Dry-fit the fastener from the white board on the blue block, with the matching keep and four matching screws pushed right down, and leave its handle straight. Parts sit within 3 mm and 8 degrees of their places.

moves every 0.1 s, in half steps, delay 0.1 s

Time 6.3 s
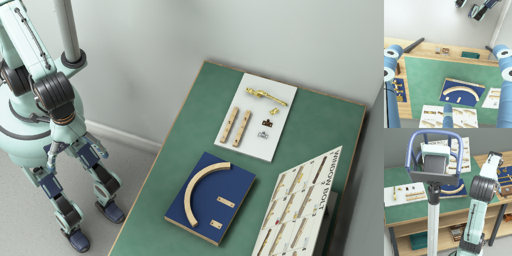C556 R416809439500600500570500572142t500418647i571541647m429541647e370727512

hold
B504502500
B514509500
B527517500
B539523500
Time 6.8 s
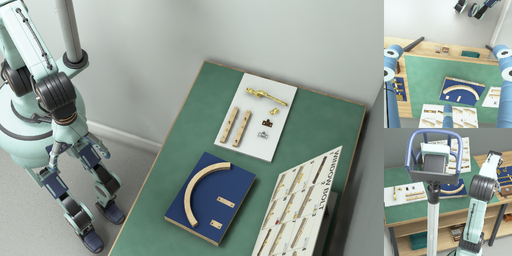C556 R419808439501600500570500572142t500418647i571541647m429541647e373727511

B546527500
B549529500
B545527500
B537522500
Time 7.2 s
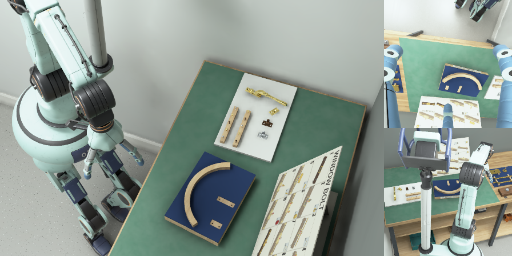C556 R446809432500600500570500572142t500418647i571541647m429541647e400727505

B526515500
B512507500
hold
hold
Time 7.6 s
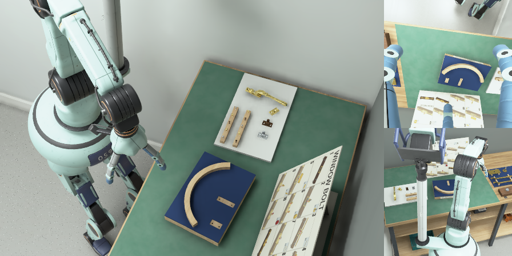C556 R454809430500600500570500572142t500418647i571541647m429541647e408727503

hold
hold
hold
hold
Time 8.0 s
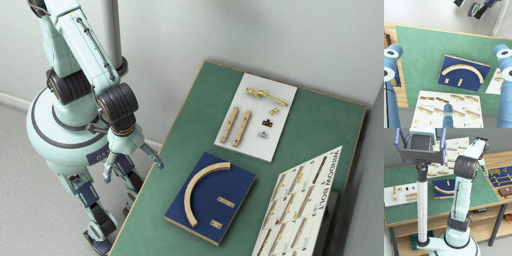C556 R453809430500600500570500572142t500418647i571541647m429541647e408727503

hold
R516508516500498500500t500508500i493496500m507496500
R536516536501496502500t500512500i490494500m510494500
R553524554502496503500t500511500i490495500m510495500
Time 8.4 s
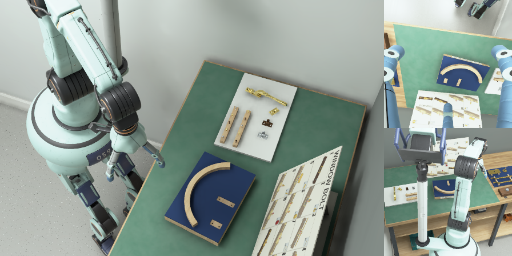C556 R456810433500600500569500572137t500423647i566538647m434538647e408727503

R564532568504494502500t500508499i491495499m509495499
R571534573504492502500t500506500i491495500m509495500
R572534572504492502500t500505500i491494500m509494500
R573536574504494502500t500506500i490494500m510494500
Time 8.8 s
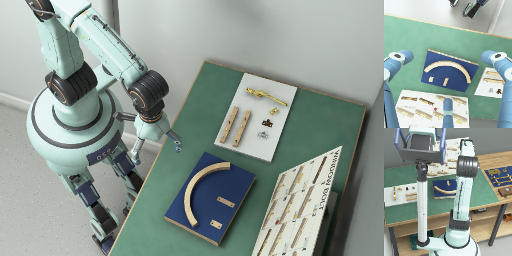C556 R470817448497600502565501576111t500434647i554531647m446531647e408727501

R573534574504494502500t500507500i490494500m510494500
R573534574504492502500t500508500i490494500m510494500
R574534575504492502500t500508500i490494500m510494500
R573536574504494502500t500508500i490494500m510494500
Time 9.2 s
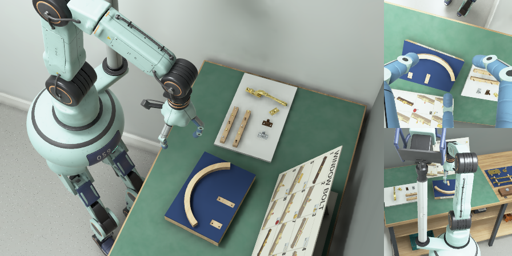C556 R488825466494600503561501579083t500445647i541523647m459523647e418728496

R574536575507494503500t500508500i490494500m510494500
R574536575507492503500t500508500i495498500m505498500
R575534573504492502500t500512500i496498500m504498500
R576534574504494502500t500512500
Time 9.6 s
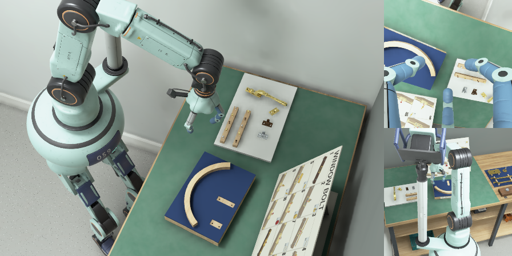C556 R504833482490599506556501583064t500456647i533519647m467519647e433733494

R574536575504494502500t500502500i495497499m505497499
R574536575504494502500t500505498i489494497m511494497
R574534575504492502500t500504499i497498499m503498499
R576536574504492502500t500509498i494496498m506496498
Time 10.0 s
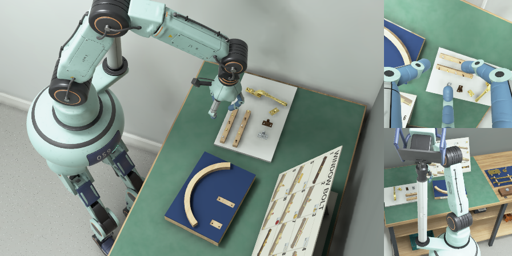C556 R518840497487599507553501585048t500462646i525515645m474515645e445738496

R575536573504494502500t500501501i506503501m494503501
R573534574504494502500
R573534574504494502500
R573536574502494503500
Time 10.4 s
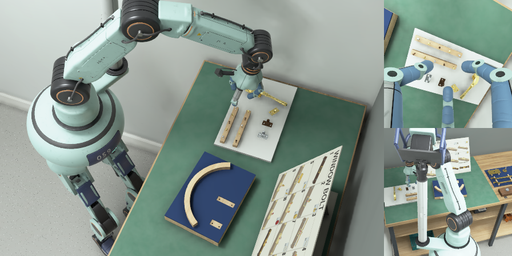C556 R534847513484598508548500588052t500465646i529517646m471517646e462749502

R576536574502492503500
R573536574504492502500
R569540571504494502500
R549552556503496501500
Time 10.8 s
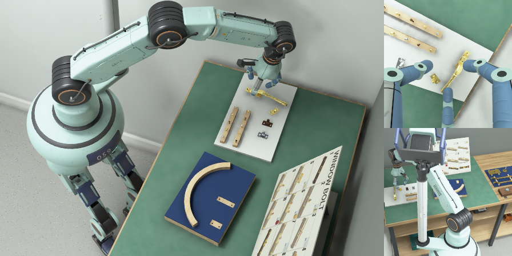C556 R552856532480598509543500590054t500465647i531517646m469517646e481771513

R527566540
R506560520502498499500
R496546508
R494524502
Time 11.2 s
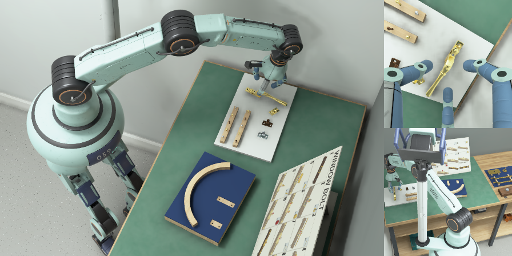C556 R555869537479597509541500591054t500465647i531517646m469518646e486780516

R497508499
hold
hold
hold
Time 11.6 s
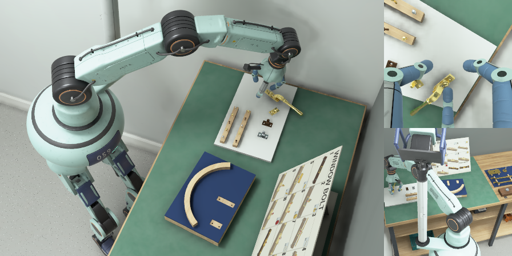C556 R554870537480597510541500591054t500465647i531517646m469518646e486780516

hold
R521500496496508493500
R543500493491518487500
R560502489489526481500
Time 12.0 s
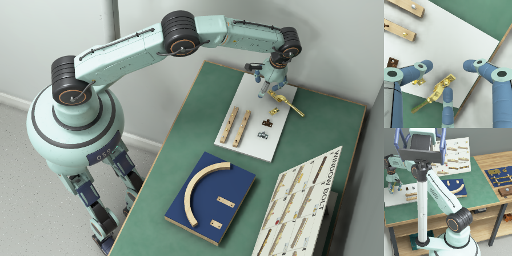C556 R559870536485599508547500588054t500465647i531517646m469517646e487781517

R567502489487528477500
R560500489487524480500
R542502494490516485500
R522500497494508492500
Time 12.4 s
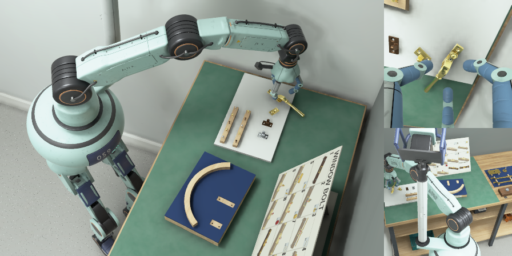C556 R571870534498600501561500579054t500465647i531517646m469517646e488786518

R506500498
hold
R500500500
R500504500t500505500i496498500m504498500
R500518500
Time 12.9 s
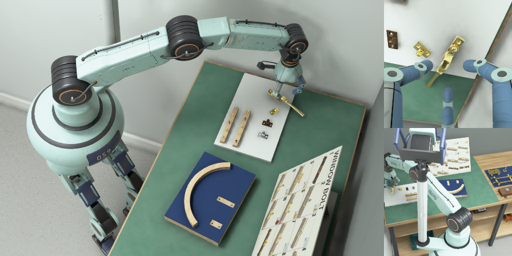C556 R572870534501600500562500578054t500465647i531517646m469517646e489787519

R500534500498500501500t500505500
R500538500i497498500m503498500
R501530502t500504499i496498499m504498499
R500516500t500501500i498499500m502499500
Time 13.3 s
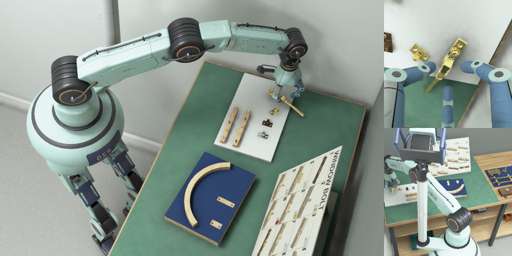C556 R572877534500600499562501578043t500471647i526515646m474515646e490791519

Rt500505499i495497499m505497499
Rt500499501i501501501m499501501
R500500500t500504501i498499501m502499501
Rt500504501i498499501m502499501
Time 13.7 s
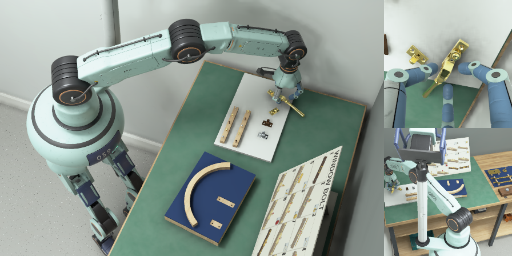C556 R572878534500600499562501578036t500474646i523513646m477513646e490791519

Rt500505500i496498500m504498500
Rt500506500i496497500m504497500
Rt500506500i496497500m504497500
Rt500500499i496498500m504498500
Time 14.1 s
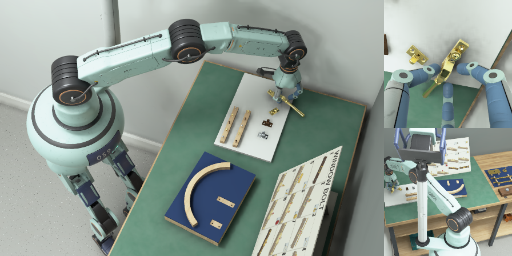C556 R572878534500600499562501578028t500480647i520511647m480511647e490791519

Ri496498500m504498500
Ri496498500m504498500
Ri496498500m504498500
Ri496497500m504497500
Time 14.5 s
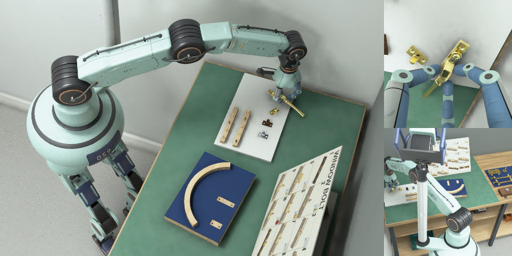C556 R572878534500600499562501578022t500478646i515509647m485509647e490791519

Ri496497500m504497500
Ri495497500m505497500
Ri495497500m505498500
Rt500500501i495497499m505497499
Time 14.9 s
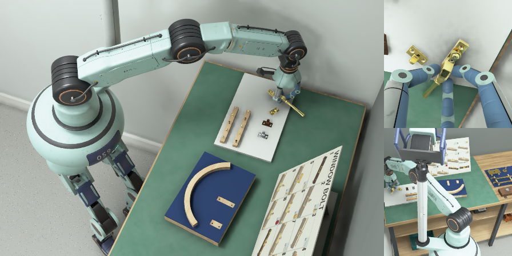C556 R572878534500600499562501578015t500478646i511506647m489506647e490791519

Ri494496499m500500499
hold
Rt500505498i497497498m505497498
Rt500512495i491494493m512492494
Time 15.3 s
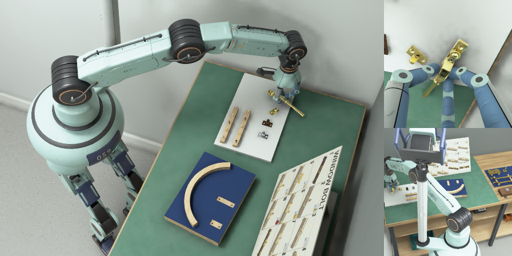C556 R572878534500600499562501578012t500477648i506504647m491506646e490791519

Rt500517492i485490488m518489489
Rt500517492i484489487m517489488
Rt500514494i486491490m513491491
Rt500511495i489493492m510492493
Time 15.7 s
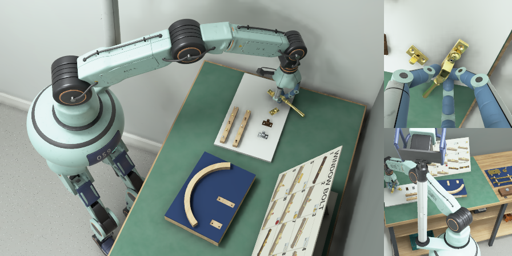C556 R572878534500600499562501578007t500479646i505504646m494504645e490791519

Rm512493492
hold
hold
R500480500
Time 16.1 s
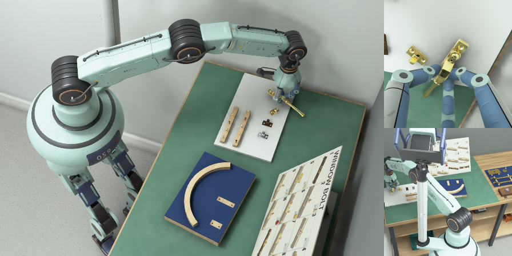C556 R572878534500600499562501578007t500479646i506504646m494504645e490791519

R500458500
R500436500
R497422495502504499500i487492492m512492492
R484428472502524499500t500513494i486491490m514491490
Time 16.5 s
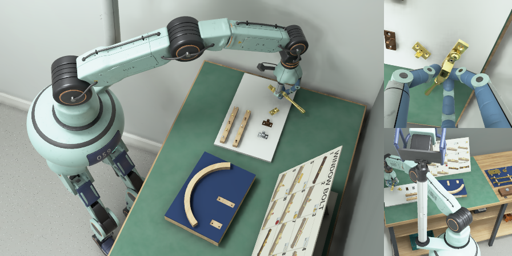C556 R573868534500600499563500578007t500479646i506504646m494505645e488785518

R467446447501546502500t500514494i484490489m516490489
R455468426501564502500t500515493i483490488m516489488
R449486414500574500500
R447492410500578500500
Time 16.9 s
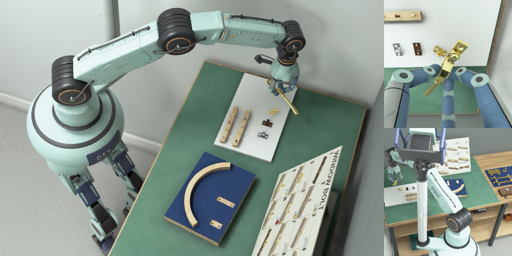C556 R565858521501600500587499549007t500479646i506504645m494504645e480769509

R444492410498580501500
R445492411499578503500
R445494411501578502500
R447496410500578500500
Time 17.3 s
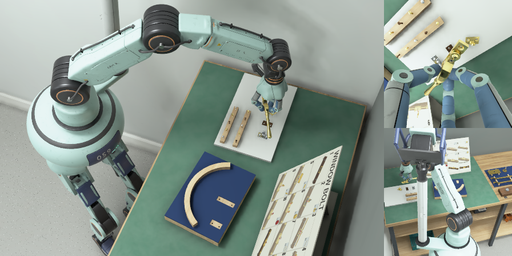C556 R553857501500600500600500491007t500479646i506504645m494504645e472758499

R448498412498578501500
R445498411492580503500
R447500413486578504500
R448504412481578508500
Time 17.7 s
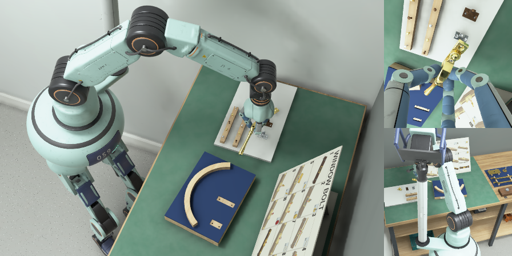C556 R543856484500600499582499442007t500479646i505504645m494504645e466753493

R449506414479576512500
R451506412481576515500
R450508411483576518500
R450510411486576522500
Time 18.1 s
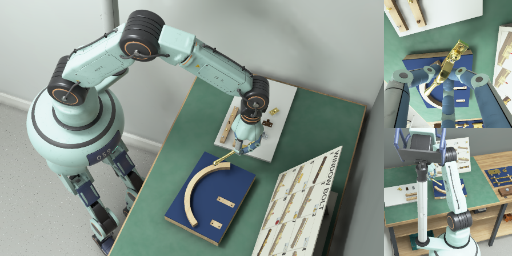C556 R529858462485598488529493404007t500479646i505504645m494504645e465754485

R451510412488576522500
R453510411491576523500
R454512413496572522500
R462518432498556518500
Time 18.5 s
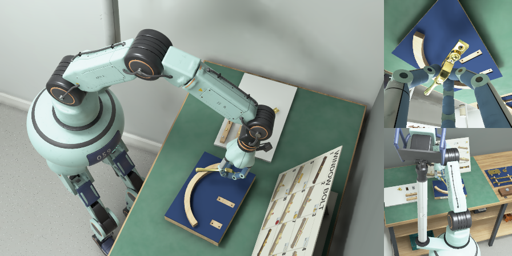C556 R519860445466594494480487403007t500479646i505504645m494504645e468761477

R474526455499538513500
R488530479500520507500
R497530495
R500520500
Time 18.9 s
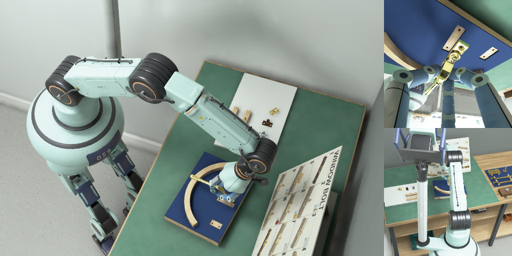C556 R513866434457590506452483414007t500479646i505504645m494504645e471771467

hold
R500500500
hold
R500502500
R500514500504504509500
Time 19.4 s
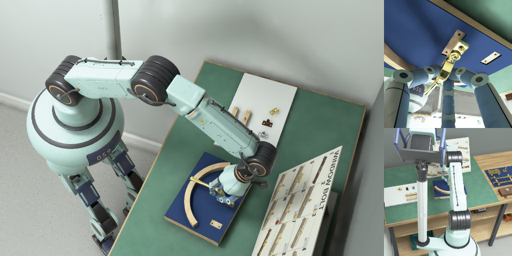C556 R513868434457590506452483414007t500479646i505504645m494504645e471772467

R498524501507508517500
R500522500506506513500
R500510500
R498504501
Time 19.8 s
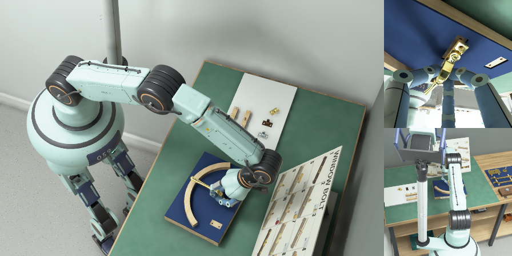C556 R513871434450586511451482415007t500479646i505504645m494504645e475779465

R498504501
R503504498
R505502497498500497500
R502502499496500493500
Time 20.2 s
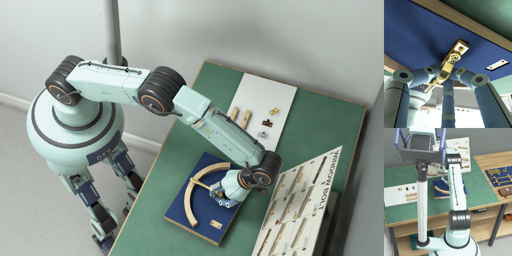C556 R513872434450586511451482415006t500479646i505504645m494504645e475780465

R498502501496498491500
R501502504
R502502506501500497500
R502502503507500496500
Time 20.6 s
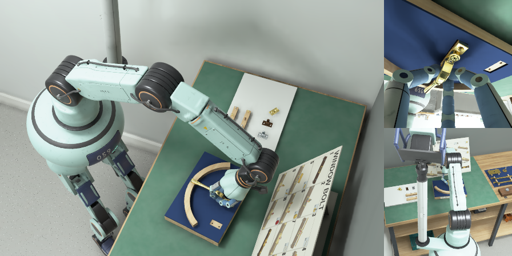C556 R513873434454589508450482415006t500479646i505503645m494504645e474777466

R499502498515500490500
R497502495521500488500
R497504495519500489500
R498504497513502494500
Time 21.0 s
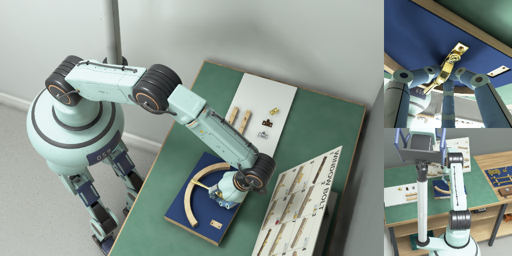C556 R513874434459590517450493414006t500480646i505504645m494504645e472776463

R497502499
R498502501500500500500
R500502500
hold
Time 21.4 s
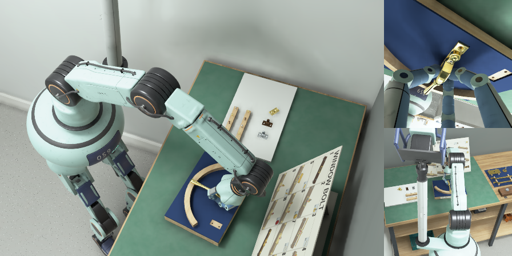C556 R512874434462590522449499414006t500480646i505503645m494504645e471777462

hold
R498504501500516500500t500521489i477486480m524485480
R496504501500532500500t500525486i473484475m528483475
R498504504500536500500
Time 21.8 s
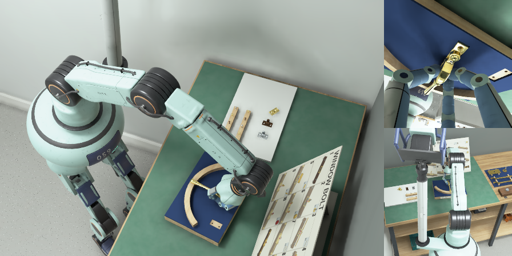C556 R512874434463590523445499416005t500480646i505503645m495504645e471777461

R500506507500538500500
R503506508500538500500
R503506508500538500500
R504506509500538500500
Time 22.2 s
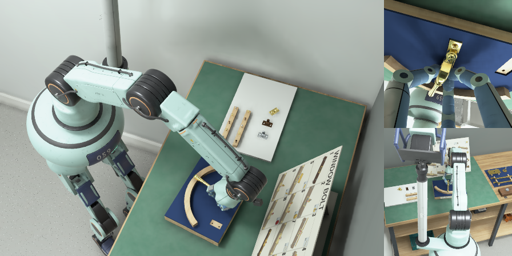C556 R513874436472590533423499437005t500480646i505502644m495504644e468775459

R506504508500540500500
R506506508500540500500
R506506508500540500500
R506504508500538500500
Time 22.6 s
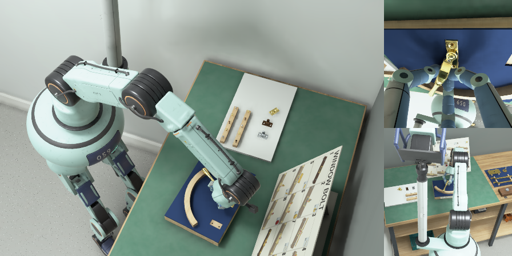C556 R514874437481590539409499458004t500480646i505502644m495503644e466773458

R507506507502538499500
R507506507502540499500
R509504506500540500500
R509506506500538500500
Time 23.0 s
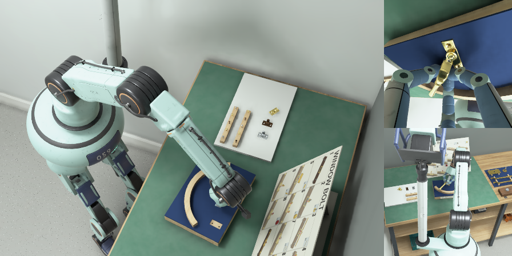C556 R516874439495590543401500489005t500480646i505502644m495504644e462769457

R508506504500536500500
R505504504500524500500
hold
hold
